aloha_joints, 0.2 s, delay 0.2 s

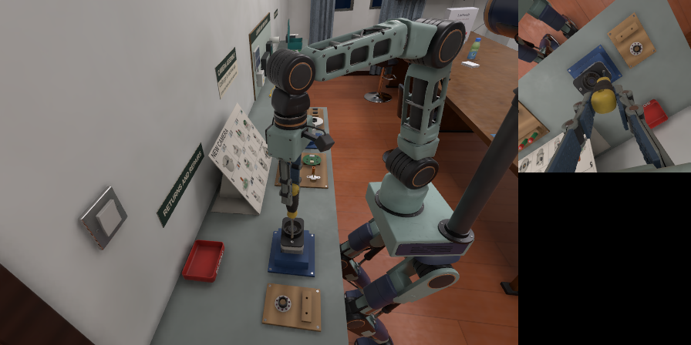R joints -17 6 10 89 -1 86 55, 406 186 305, 0 0 -100, 47 88 0, 31. Torso joints 306. Base. Camera 438 657 731, 7 -79 -61, -100 -3 -7
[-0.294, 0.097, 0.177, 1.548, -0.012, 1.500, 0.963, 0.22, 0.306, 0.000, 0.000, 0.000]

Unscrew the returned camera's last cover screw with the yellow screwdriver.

[-0.334, 0.092, 0.129, 1.555, -0.010, 1.501, 1.873, 0.00, 0.306, 0.000, 0.000, 0.000]
